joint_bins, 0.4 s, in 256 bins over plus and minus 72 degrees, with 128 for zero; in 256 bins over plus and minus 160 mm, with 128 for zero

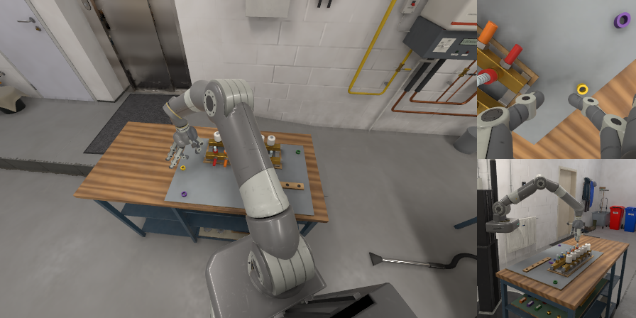R joints 2 50 20 79 -38 64 -95, 698 114 124, -1 -3 -100, -19 98 -3, 37, tips 0 -32 176, 30 121 160, 0 29 178, -30 118 163. Torso joints 837. Base. Head -22 51. Camera 10 128 861, 59 -24 -77, -38 -92 0

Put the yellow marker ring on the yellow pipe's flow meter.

117 141 126 117 126 125 138 63 128 128 128 128 129 127 128 128 128 128 129 128 128 128 128 128 128 128
